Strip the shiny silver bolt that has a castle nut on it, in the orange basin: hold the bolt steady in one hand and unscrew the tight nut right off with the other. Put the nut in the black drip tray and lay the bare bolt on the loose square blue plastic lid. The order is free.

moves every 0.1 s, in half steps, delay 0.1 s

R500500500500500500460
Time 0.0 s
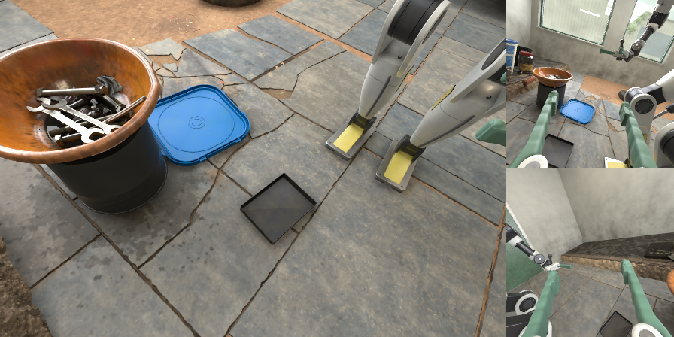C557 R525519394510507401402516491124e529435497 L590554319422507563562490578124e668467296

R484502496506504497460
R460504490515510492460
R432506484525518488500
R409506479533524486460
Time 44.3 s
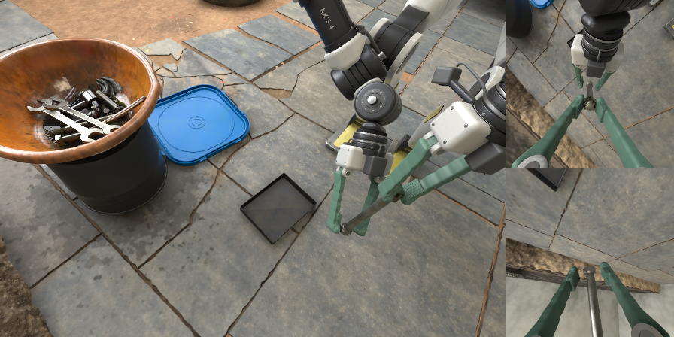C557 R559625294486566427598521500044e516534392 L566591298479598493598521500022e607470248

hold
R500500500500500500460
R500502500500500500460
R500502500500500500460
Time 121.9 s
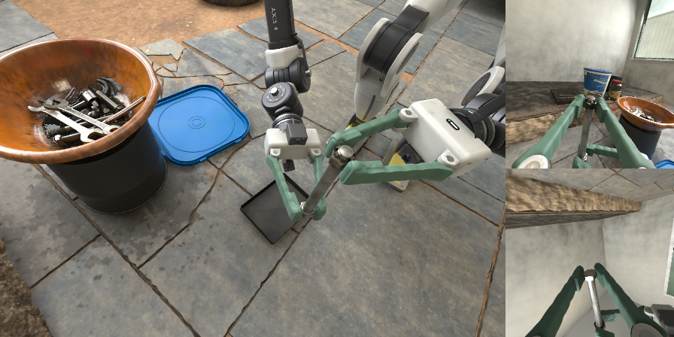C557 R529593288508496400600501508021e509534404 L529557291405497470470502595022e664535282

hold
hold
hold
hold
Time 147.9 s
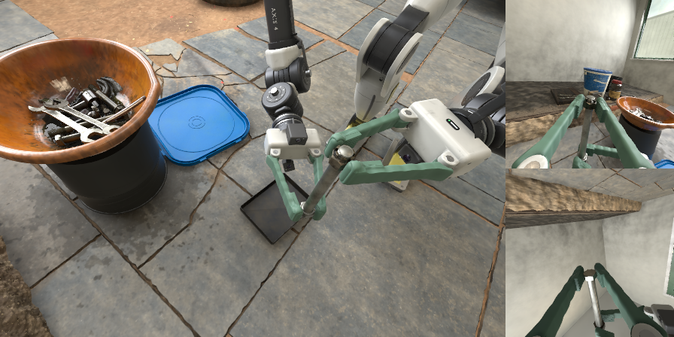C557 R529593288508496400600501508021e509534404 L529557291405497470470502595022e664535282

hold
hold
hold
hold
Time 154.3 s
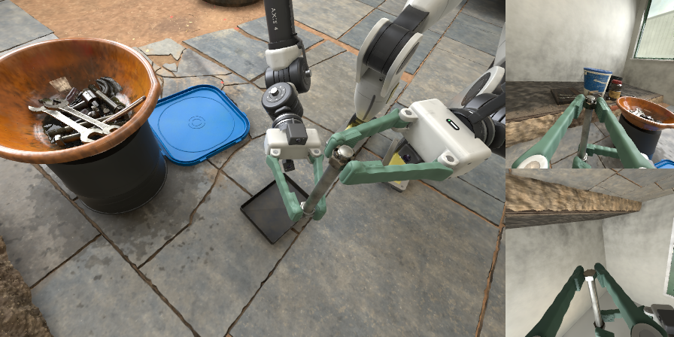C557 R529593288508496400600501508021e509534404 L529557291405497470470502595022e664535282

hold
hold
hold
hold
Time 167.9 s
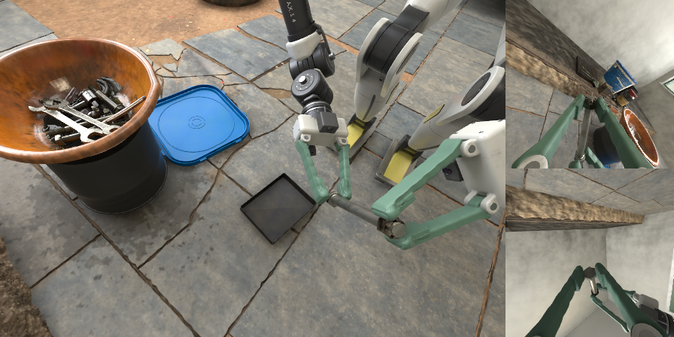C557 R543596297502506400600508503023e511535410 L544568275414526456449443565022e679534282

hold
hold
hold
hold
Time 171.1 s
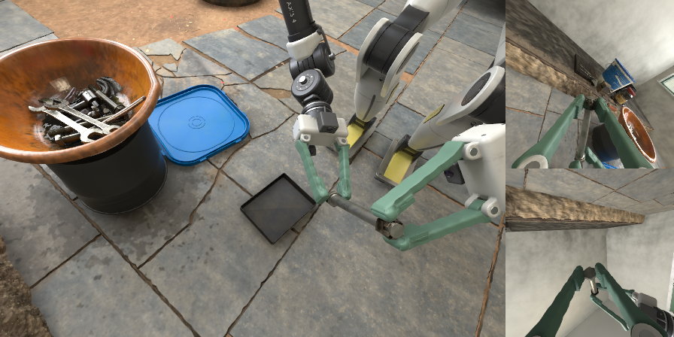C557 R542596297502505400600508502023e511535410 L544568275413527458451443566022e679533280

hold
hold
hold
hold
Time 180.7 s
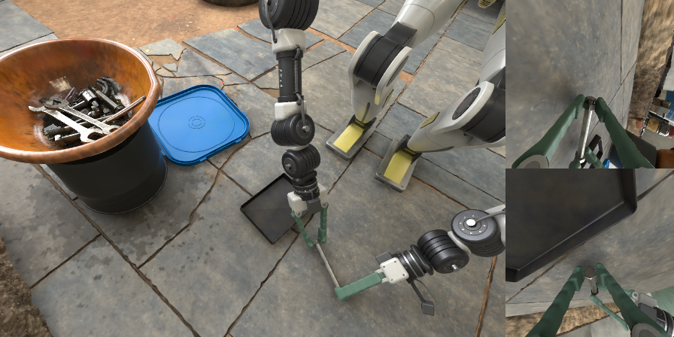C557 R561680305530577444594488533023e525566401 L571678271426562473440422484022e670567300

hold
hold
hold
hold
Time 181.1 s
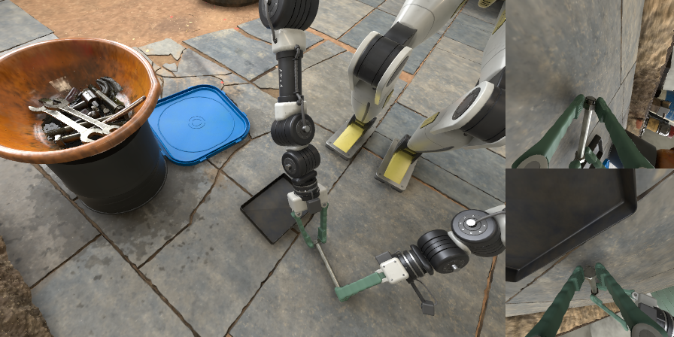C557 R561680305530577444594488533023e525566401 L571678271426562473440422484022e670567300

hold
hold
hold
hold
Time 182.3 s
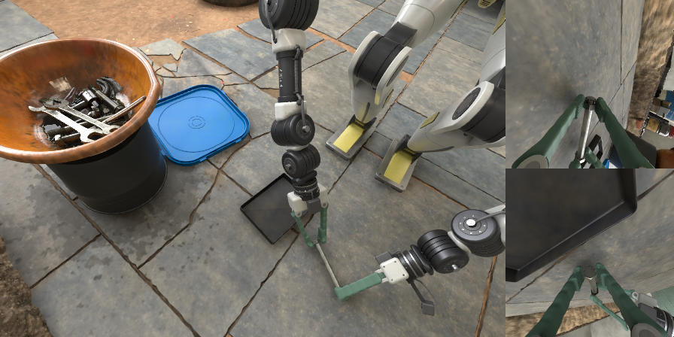C557 R561680305530577444594488533023e525566401 L571678271426562473440422484022e670567300

hold
hold
hold
hold
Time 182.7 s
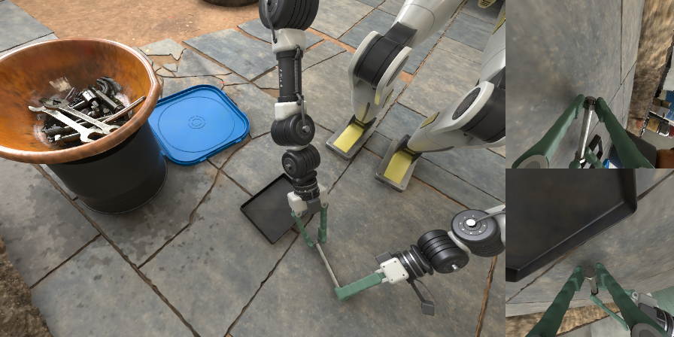C557 R561680305530577444594488533023e525566401 L571678271426562473440422484022e670567300

hold
hold
hold
hold
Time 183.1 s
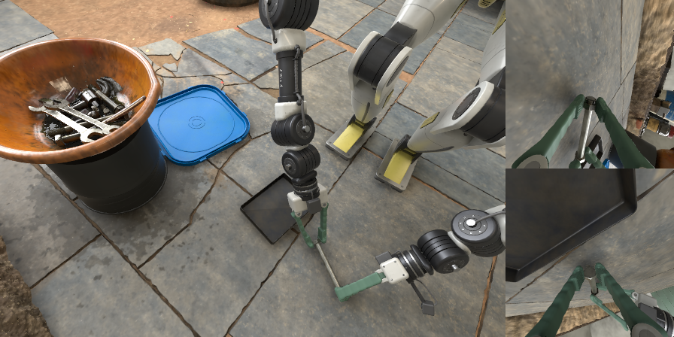C557 R561680305530577444594488533023e525566401 L571678271426562473440422484022e670567300

hold
hold
hold
hold
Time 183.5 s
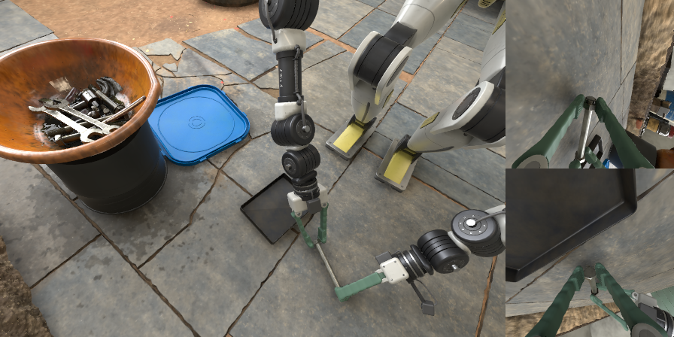C557 R561680305530577444594488533023e525566401 L571678271426562473440422484022e670567300

hold
R500506500497500505500 L502502501500500496500
R500510500495500513500 L502508501502500492500
R500514500495500518500 L500510500504500488500
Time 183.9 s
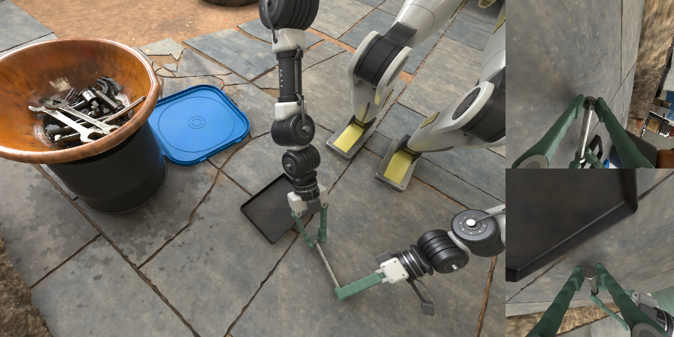C557 R561681306528577443594490533023e527566402 L571679271427563473439423484022e670567300

R501512498495500518500 L500510500504500488500
R500510500496500512500 L500508500502500492500
R502508501 L500508500
R500506500 L498508499
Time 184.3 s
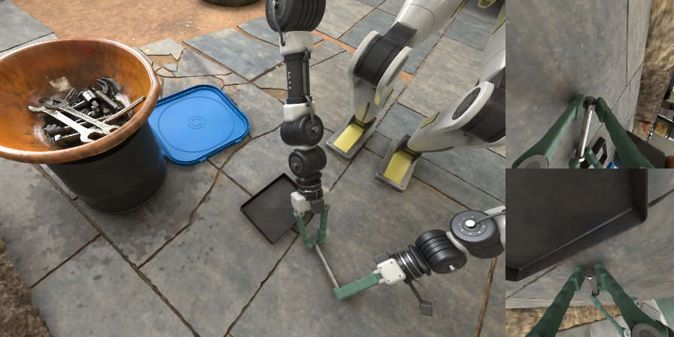C557 R561683305521578441595499533023e530567401 L571681271430567474435426483022e669567299

R502508501 L498508499
R502510501 L497508501
R502514501 L499508502
L499510502
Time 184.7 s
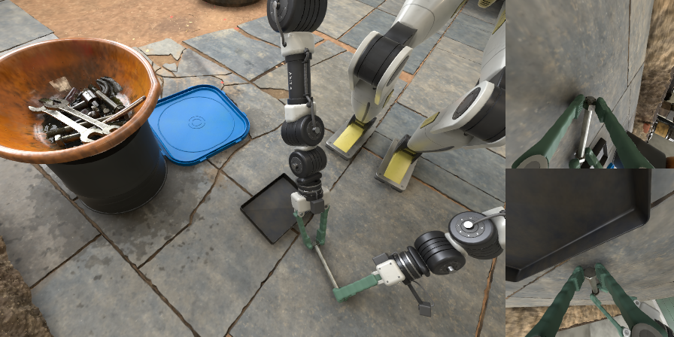C557 R561684305521578441595499532023e530567401 L571682271430567474435426483022e668567299

hold
hold
hold
hold
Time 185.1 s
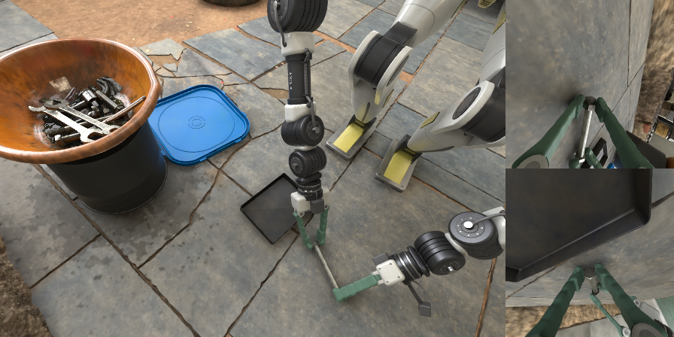C557 R561684305521577440595499532023e530567401 L571682271431567474435426482022e668567299

hold
hold
hold
hold
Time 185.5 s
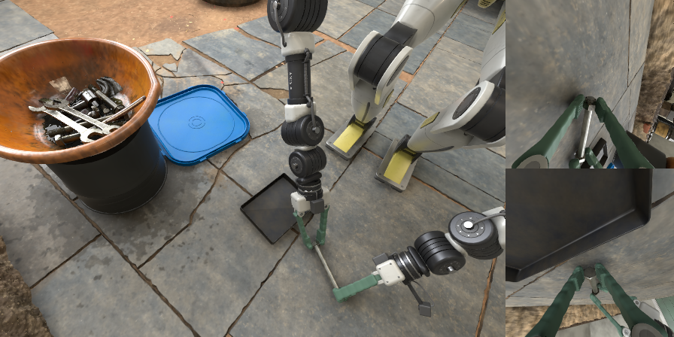C557 R561684305521577440595499532023e530567401 L571682271431567474435426482022e668567299

hold
hold
hold
hold
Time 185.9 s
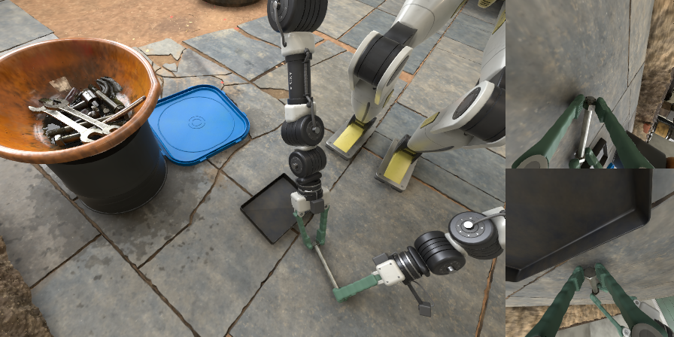C557 R561684305521577440595499532023e530567401 L571682271431567474435426482022e668567299

hold
hold
hold
hold
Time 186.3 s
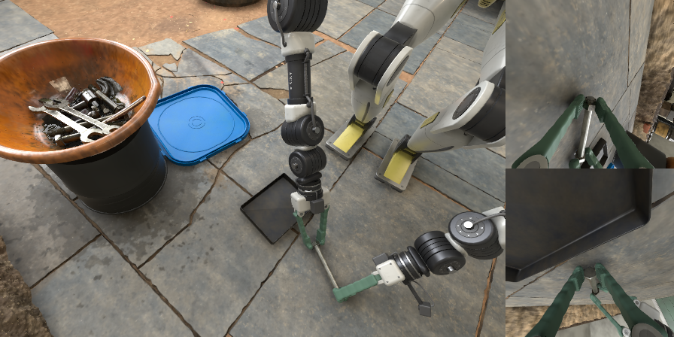C557 R561684305521577440595499532023e530567401 L571682271431567474435426482022e668567299

hold
hold
hold
hold
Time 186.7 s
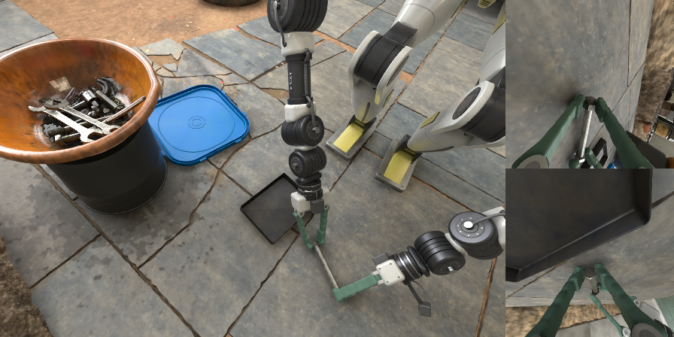C557 R561684305521577440595499532023e530567401 L571682271431567474435426482022e668567299

hold
hold
hold
hold
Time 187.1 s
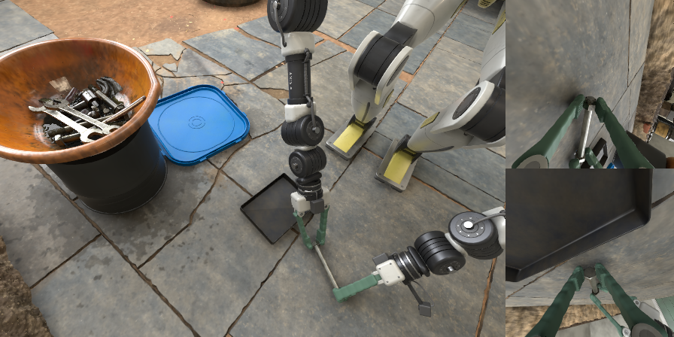C557 R561684305521577440595499532023e530567401 L571682271431567474435426482022e668567299

hold
hold
hold
hold
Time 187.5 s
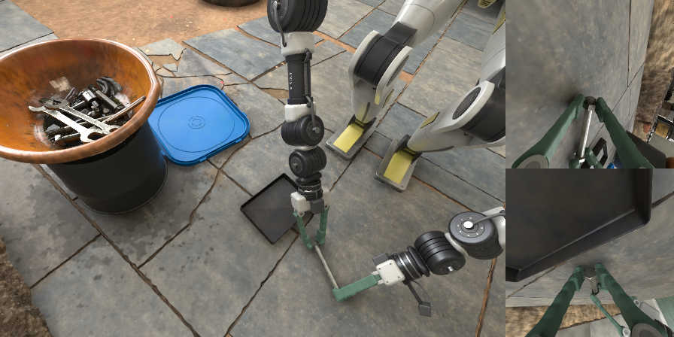C557 R561684305521577440595499532023e530567401 L571682271431567474435426482022e668567299

hold
hold
hold
hold
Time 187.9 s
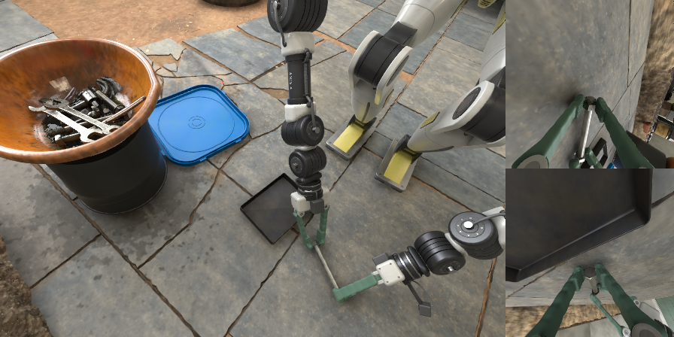C557 R561684305521577440595499532023e530567401 L571682271431567474435426482022e668567299

hold
hold
hold
hold
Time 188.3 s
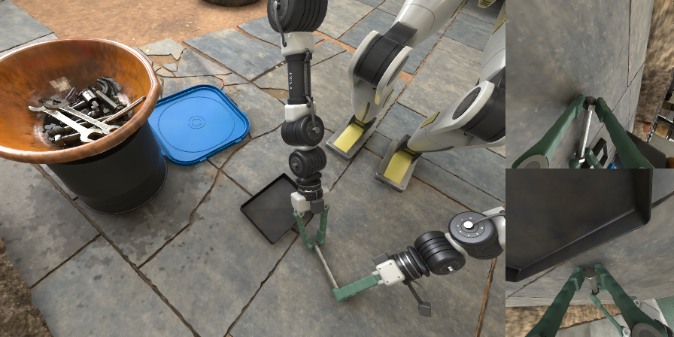C557 R561684305521577440595499532023e530567401 L571682271431567474435426482022e668567299

hold
hold
hold
hold
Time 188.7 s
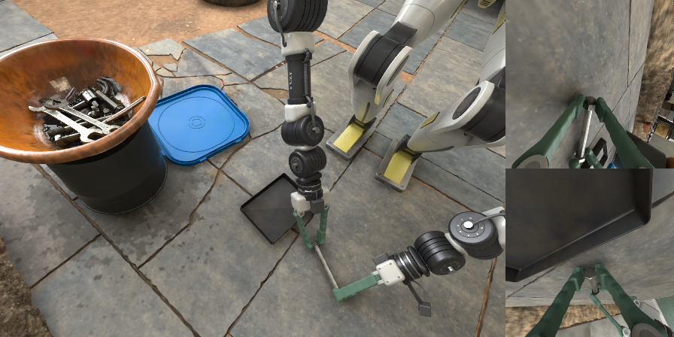C557 R561684305521577440595499532023e530567401 L571682271431567474435426482022e668567299

hold
hold
R502518501 L499512502
R502522501 L501516503
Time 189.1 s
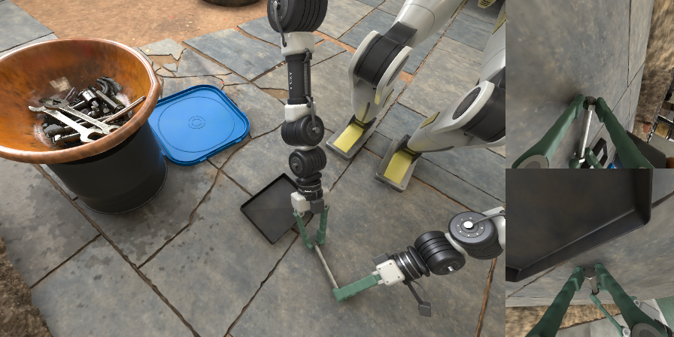C557 R561684305521577440595499532023e530567401 L571682271431567474435426482022e668567299

R502526501 L501518503
R502528501 L502522501
hold
hold
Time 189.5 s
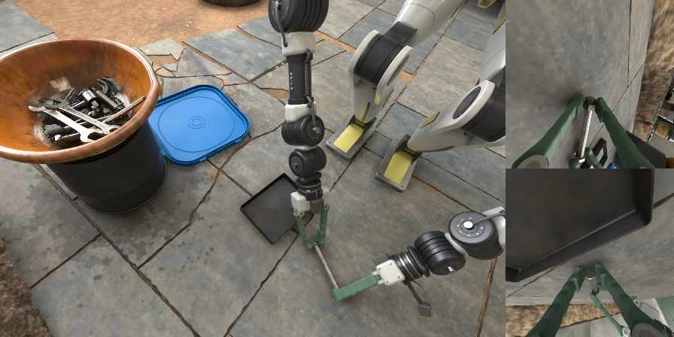C557 R561684305521577439595500532023e531567401 L571682271431567474435426482022e668567299

hold
hold
hold
hold
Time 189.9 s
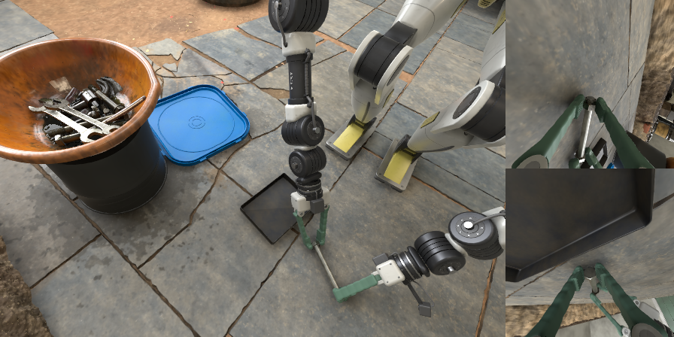C557 R561684305521577439595500532023e531567401 L571682271431567474435426482022e668567299

R502530501 L504524502502500492500
L504526502502502488500
R502532501 L505528503504502484500
L507530504505502482500
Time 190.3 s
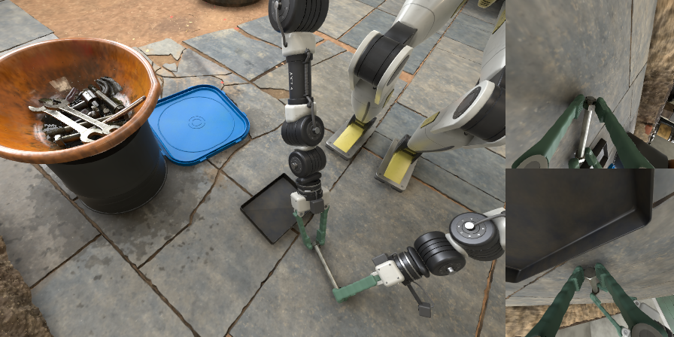C557 R561684305521577440595499532023e531567401 L571682271433570475432429481022e668566297

hold
hold
R501532503
hold
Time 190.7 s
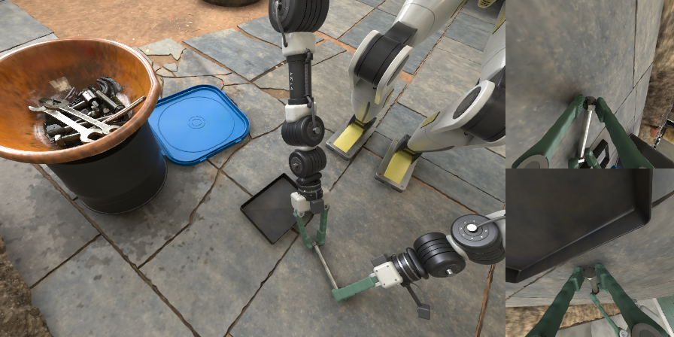C557 R561684305521577440595499531023e531567401 L571682271435573477430431480023e668566297

hold
hold
hold
hold
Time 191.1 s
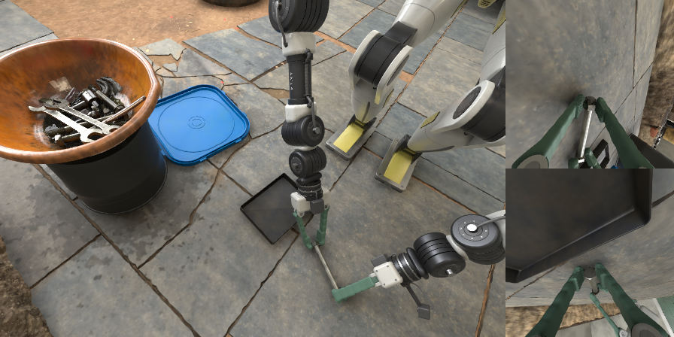C557 R561684305521577440595499531023e531567401 L571682271435573477430431480023e668566297

hold
hold
hold
hold
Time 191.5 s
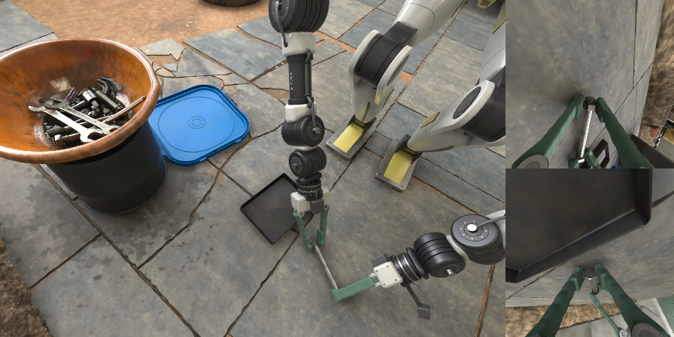C557 R561684305521577440595499531023e531567401 L571682271435573477430431480023e668566297

hold
hold
hold
hold
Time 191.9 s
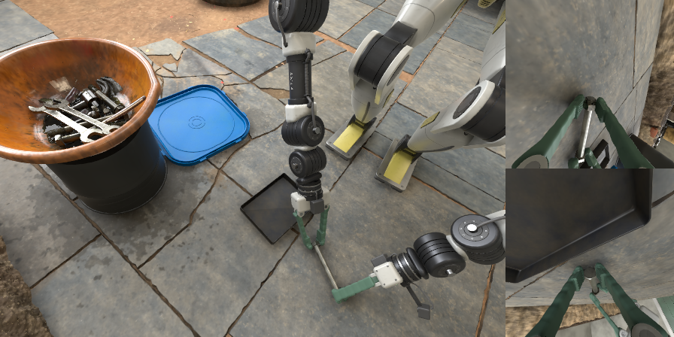C557 R561684305521577440595499531023e531567401 L571682271435573477430431480023e668566297

hold
hold
hold
hold
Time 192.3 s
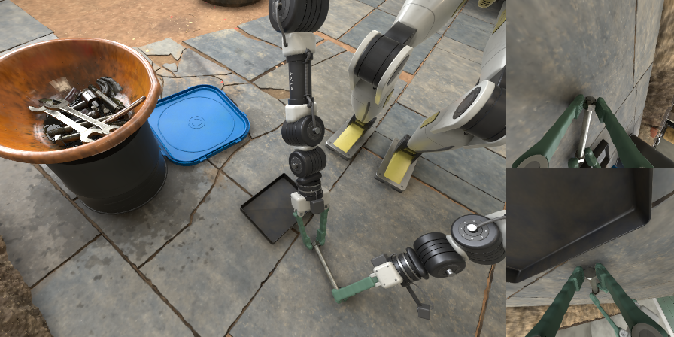C557 R561684305521577440595499531023e531567401 L571682271435573477430431480023e668566297

hold
hold
hold
hold
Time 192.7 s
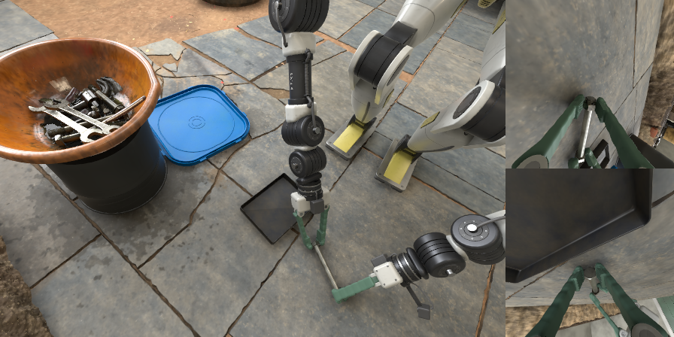C557 R561684305521577440595499531023e531567401 L571682271435573477430431480023e668566297

hold
hold
hold
hold
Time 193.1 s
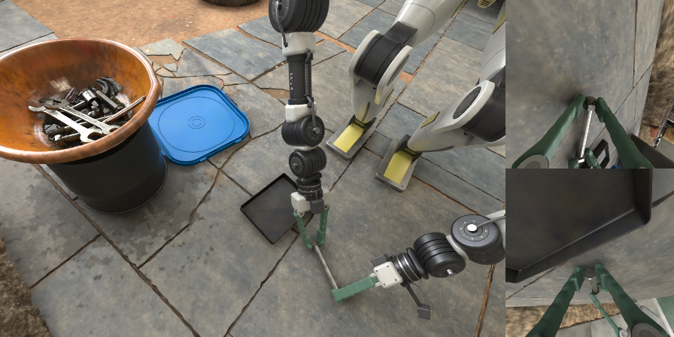C557 R561684305521577440595499531023e531567401 L571682271435573477430431480023e668566297

hold
hold
hold
hold
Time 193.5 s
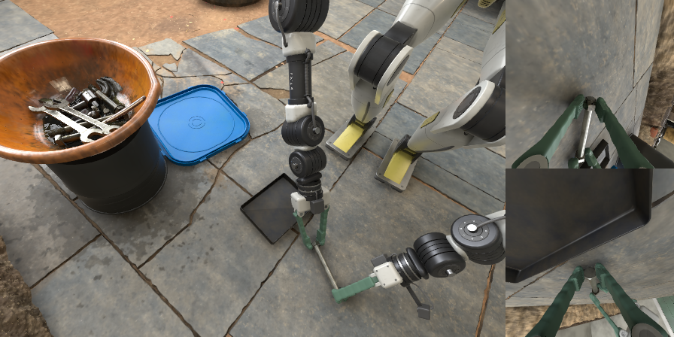C557 R561684305521577440595499531023e531567401 L571682271435573477430431480023e668566297

hold
hold
hold
hold
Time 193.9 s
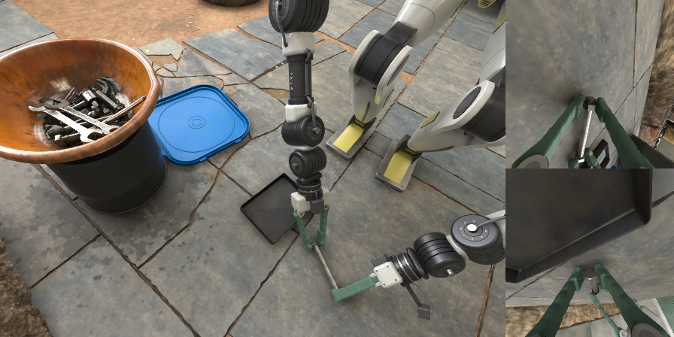C557 R561684305521577440595499531023e531567401 L571682271435573477430432480023e668566297

hold
hold
hold
hold
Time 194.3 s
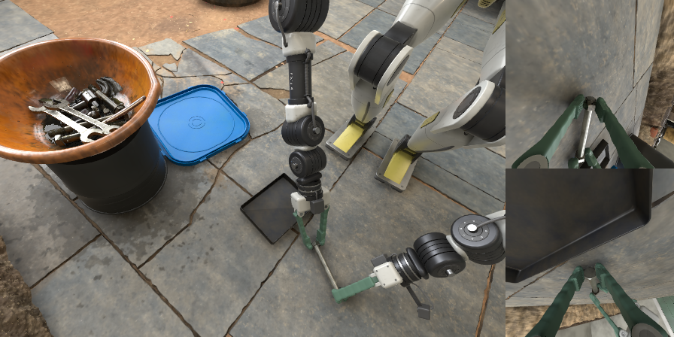C557 R561684305521577440595499531023e531567401 L571682271435573477430432480023e668566297

hold
hold
hold
hold
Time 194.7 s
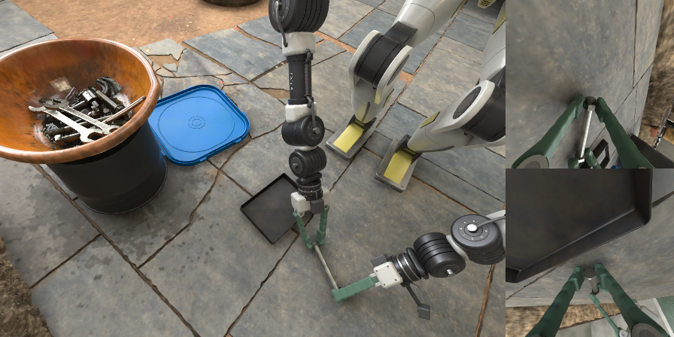C557 R561684305521577440595499531023e531567401 L571682271435573477430432480023e668566297

hold
hold
L511530506
R501534503 L515532506
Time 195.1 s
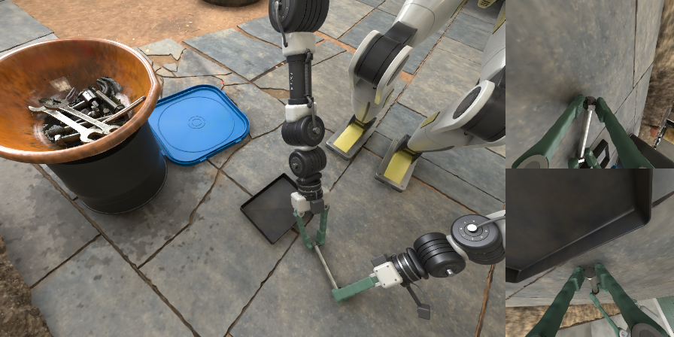C557 R561684305521577440595499531023e531567401 L571682271435573477430432480023e668566297

L517536507
R501536503 L519538508
hold
hold
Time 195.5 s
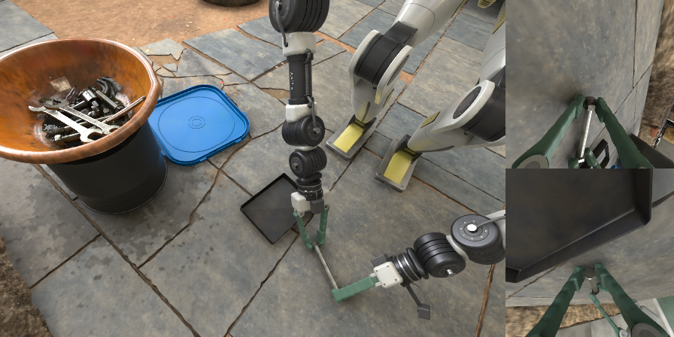C557 R561684305521577440595499531023e531567401 L571682271435573477430431480022e668566297

hold
hold
hold
hold
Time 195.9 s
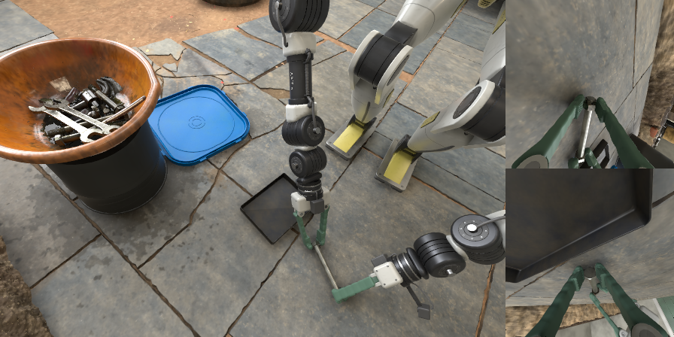C557 R561684305521577440595499531023e531567401 L571682271435573477430431480022e668566297

hold
hold
hold
hold
